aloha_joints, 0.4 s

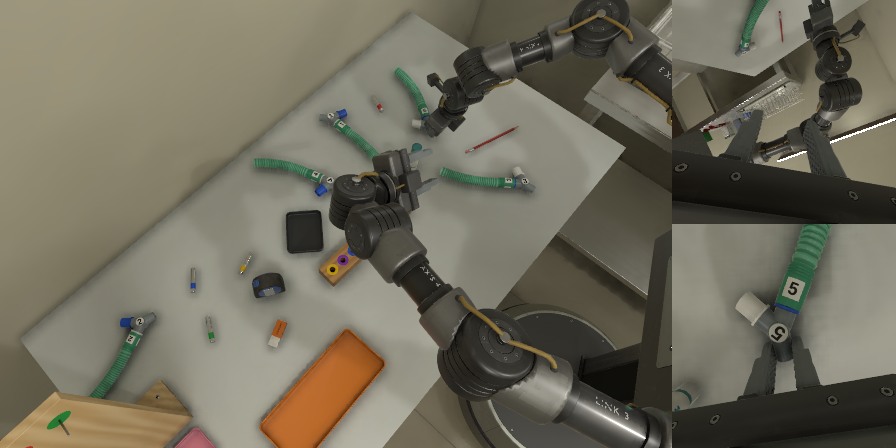R joints 98 36 -124 77 -60 0 -25, 629 -401 17, 18 -14 -98, -39 -92 6, 19. L joints 99 1 -109 44 -14 78 -147, 605 -100 296, -46 -79 -40, 51 -61 61, 47. Torso joints 644. Base. Camera 587 401 1076, 16 -38 -91, -93 -37 -1
[1.731, 0.012, -1.904, 0.764, -0.237, 1.358, -2.569, 0.43, 1.704, 0.628, -2.163, 1.345, -1.050, -0.005, -0.428, 0.17, 0.644, 0.000, 0.000, 0.000]

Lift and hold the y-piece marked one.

[1.730, 0.012, -1.904, 0.765, -0.237, 1.357, -2.569, 0.43, 1.699, 0.634, -2.154, 1.348, -1.051, -0.012, -0.431, 0.31, 0.644, 0.000, 0.000, 0.000]
